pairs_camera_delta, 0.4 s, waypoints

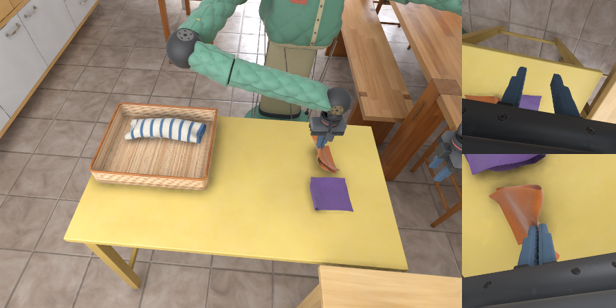R 327 -35 1090, -1 62 79, -100 -1 0, 2. L 616 52 893, -1 60 80, -11 79 -60, 37. Base. Camera 943, 1 -60 -80

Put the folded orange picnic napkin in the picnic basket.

R: position x=-58 y=-57 z=-70 rotation rx=+0.9 ry=+1.8 rz=+2.6 grip=+3 | L: position x=-1 y=+0 z=+0 rotation rx=+0.0 ry=+0.1 rz=-0.1 | base forward=+0 left=+0 turn_left=+0.0
